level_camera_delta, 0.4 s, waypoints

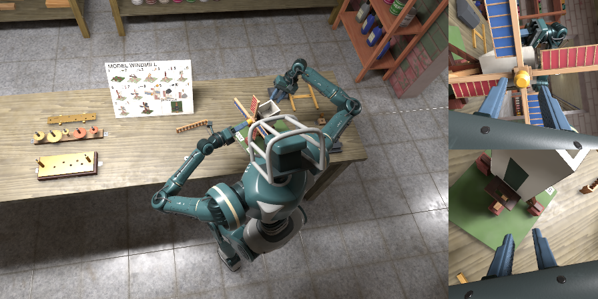R 350 1264 958, -36 90 -24, -93 -35 9, 28. L 178 1225 771, 82 -1 57, 18 -94 -28, 46. Base. Camera 1472, 6 88 46, 100 -7 0

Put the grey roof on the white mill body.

R500500500 L487500490500500500500
